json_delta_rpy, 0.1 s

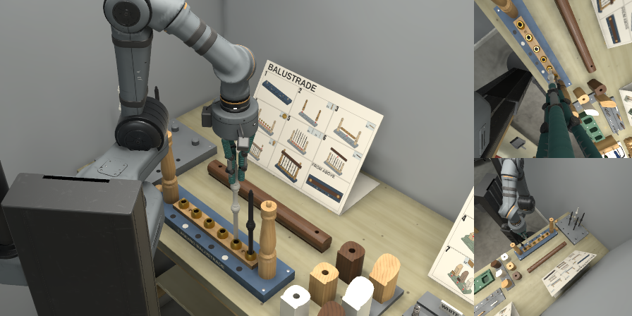R 224 -249 1137, 1 1 -100, 87 -50 0, 11. Base. Camera -885 -385 2083, 78 9 -63, 11 -99 -1

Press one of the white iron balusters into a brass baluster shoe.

{"arm": {"position": {"x": -0.6, "y": 0.2, "z": -2.3}, "rotation": {"roll": -0.3, "pitch": 0.2, "yaw": 0.0}, "grip": 0.00}}
